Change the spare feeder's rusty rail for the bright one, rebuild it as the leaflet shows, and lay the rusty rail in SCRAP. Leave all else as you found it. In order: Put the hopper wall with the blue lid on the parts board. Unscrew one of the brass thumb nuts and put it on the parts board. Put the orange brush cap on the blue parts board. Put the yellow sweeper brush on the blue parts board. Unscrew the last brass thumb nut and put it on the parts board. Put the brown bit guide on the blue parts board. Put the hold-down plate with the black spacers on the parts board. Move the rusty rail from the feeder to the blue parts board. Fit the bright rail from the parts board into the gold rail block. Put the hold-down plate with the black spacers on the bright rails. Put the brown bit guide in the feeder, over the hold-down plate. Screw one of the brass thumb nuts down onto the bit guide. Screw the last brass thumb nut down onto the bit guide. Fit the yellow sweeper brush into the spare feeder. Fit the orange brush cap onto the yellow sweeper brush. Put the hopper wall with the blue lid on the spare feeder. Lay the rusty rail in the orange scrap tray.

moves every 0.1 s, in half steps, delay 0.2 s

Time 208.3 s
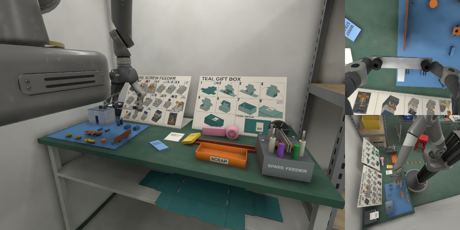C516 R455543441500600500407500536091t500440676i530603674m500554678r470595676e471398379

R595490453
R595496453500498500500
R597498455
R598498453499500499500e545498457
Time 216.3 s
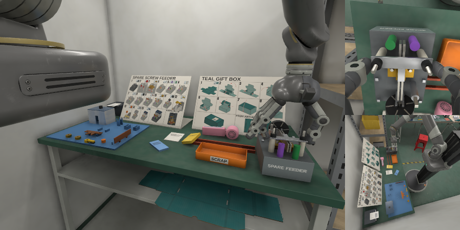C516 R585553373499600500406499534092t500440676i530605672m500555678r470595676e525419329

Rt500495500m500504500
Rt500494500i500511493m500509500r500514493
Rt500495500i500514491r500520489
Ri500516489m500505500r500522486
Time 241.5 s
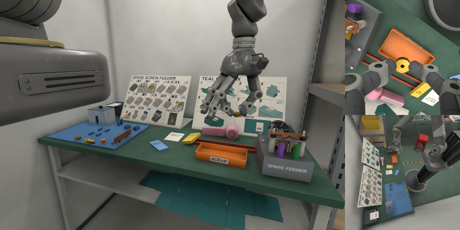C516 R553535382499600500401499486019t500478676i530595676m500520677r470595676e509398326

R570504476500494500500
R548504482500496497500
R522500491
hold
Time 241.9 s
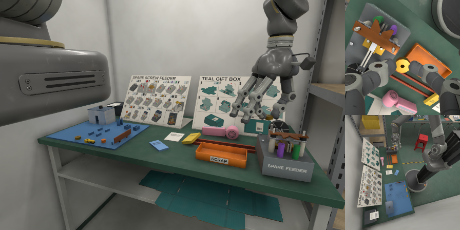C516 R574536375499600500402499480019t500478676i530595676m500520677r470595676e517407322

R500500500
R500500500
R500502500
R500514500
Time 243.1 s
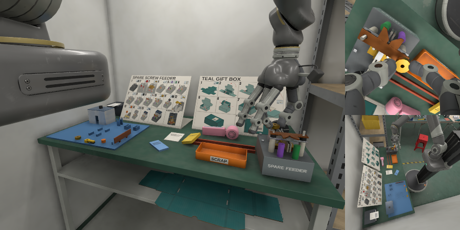C516 R576543374500600500402500480019t500478676i530595676m500520677r470595676e520410323

hold
hold
R499500499500512500500m500485495
R499500499500526500500t500511496m500484494
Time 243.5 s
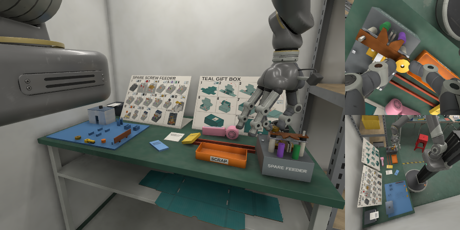C516 R576544374500600500402500480019t500478676i530595676m500520677r470595676e521411323

R499500499500546500500
R499500499500566500500
R499502501500586500500
R500500500500602500500
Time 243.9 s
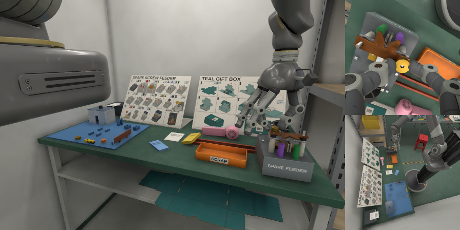C516 R576544374500600500400500507019t500478676i530595676m500520677r470595676e520410326

R500500500500608500500e491494527
R500502500500608500500
R500500500500608500500
R500500500500608500500
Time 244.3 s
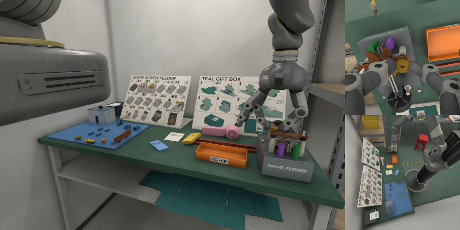C516 R576544374500600500427500568019t500478676i530595676m500520677r470595676e518408331

R500500500500610500500
R500500500500610500500
R500502500500608500500
R500500500500608500500
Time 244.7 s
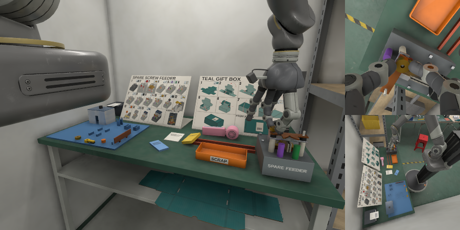C516 R576544374500600500513500599019t500478675i530595676m500520677r470595676e514406341

R501500499500608500500
R501502499500608500500
R501500499500608500500
R501500499500608500500
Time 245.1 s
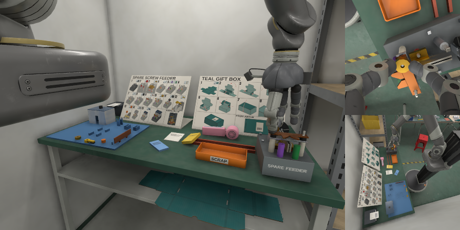C516 R576544374500600500583500556019t500478675i530595676m500520677r470595676e511406349

R501502499500608500500
R501502499500608500500
R501500499500608500500
R500500497499608499500
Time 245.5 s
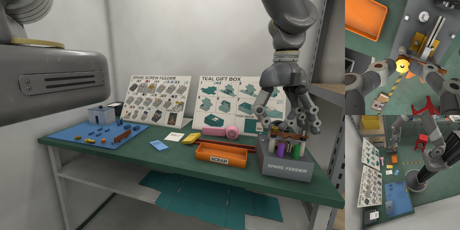C516 R576544374500600500599500485018t500478676i530595676m500520677r470595676e508407355

R500502497499608499500
R500502497500608500500
R500502497500608500500
R500502497499608499500e482516538
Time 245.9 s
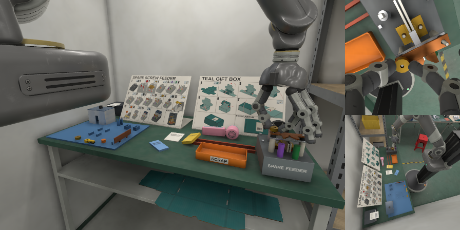C516 R576544374500600500554500416018t500478676i530595676m500520677r470595676e504409365

R500502497497608500500
R500502497499608501500
R499502499500608500500
R499502499500608500500
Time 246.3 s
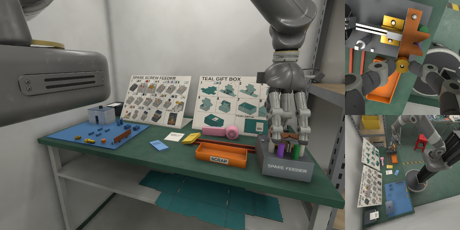C516 R576544374500600500473500404018t500478676i530595676m500519677r470595676e500412374

R499502499499608501500
R499502499499608501500
R499502499499608499500
R499502499499600499500
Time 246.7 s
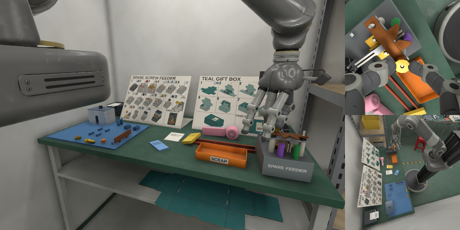C516 R576544375500600501410500457019t500478676i530595676m500519677r470595676e496419384

R499502499499562501500
R500502497499520501500
R500502497500502500500
R499500499
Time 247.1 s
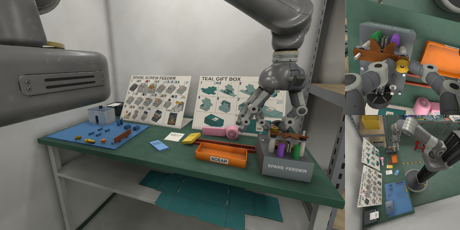C516 R576545375500600500403500524018t500478676i530595676m500519677r470595676e492426391

Rt500508497m500488496
R499502499500496500500t500503499m500496499
R499502499500494500500t500499500m500501500
R499500499500484500500t500498500m500502500
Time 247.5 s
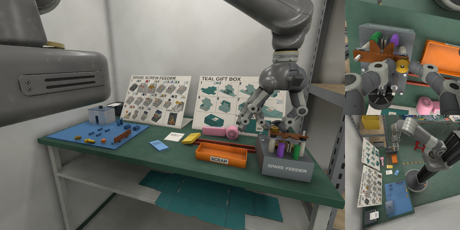C516 R576545375500600500403500525019t500478675i530595676m500520677r470595676e492426392

R499502499500468500500t500497500m500503500
R499502499500434500500t500497500m500503500
R501500499500402500500t500497500e522460457
R500498500500388500500
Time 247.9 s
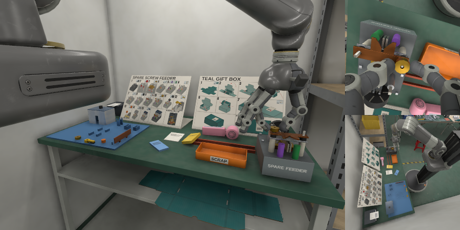C516 R576545374500600500400500504024t500475676i530595676m500522678r470595676e493423389

R500498500500388500500
R500498500499388501500i500512494m500501500r500512494
R501498501500388500500i500517491r500517491
R503500500501388501500i500517490m500501500r500517490
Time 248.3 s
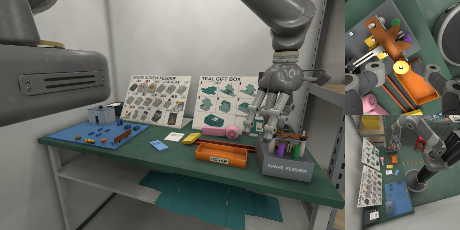C516 R576545374500600500431500427029t500473676i530595676m500524678r470595676e498415378

R501500499501388501500i500514490r500514491
R500500500500388500500t500499500i500512491m500501500r500511491
R499498501500388500500i500510492r500510492
R500498500500388500500
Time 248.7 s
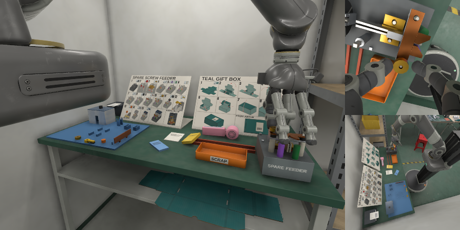C516 R576545374500600500512500401030t500472676i530615665m500525678r470615665e502410369

R503498500501388501500i500504497r500505496
R500500500501388501500
R500500500500388500500
R499500501500388500500i500501499
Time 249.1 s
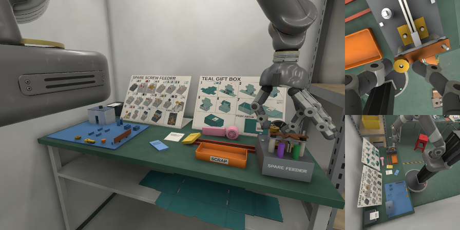C516 R576545374500600500584500446031t500472676i530624658m500526678r470624658e507407359

R499500501501388501500
R500500500501388501500
R500500500500388500500
R499500501500388500500
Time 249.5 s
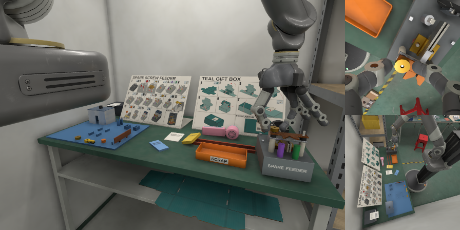C516 R576545374500600500595500531031t500472676i530625657m500526678r470624657e510406350

R499500501500388500500
R500500500500390500500e519504454
R500500500500388500500
R499500499500388500500
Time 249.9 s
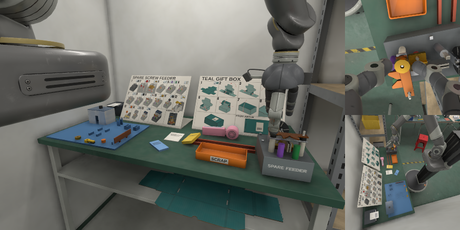C516 R576545375500600500547500588031t500472676i530625657m500526678r470624657e513406344

R497500500500388500500
R500500500500390500500
R500500500500394500500
R500500500500394500500
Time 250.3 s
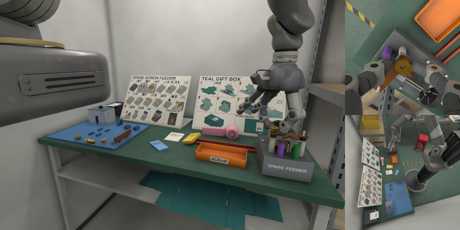C516 R576545375500600500452500588031t500472676i530625657m500526678r470624657e517408332

R499500499500394500500
R499500499500394500500
R499500499500394500500e518520459
R500500500500426500500e519522460
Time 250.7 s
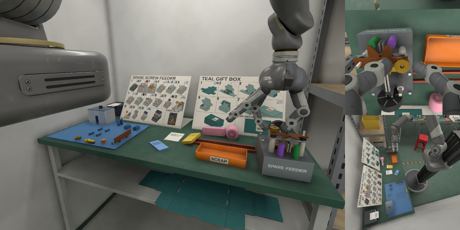C516 R576545374500600500406500533031t500472676i530625657m500526678r470624657e519410327

R501500499500472500500
hold
hold
R500500500500504500500t500502500m500499500
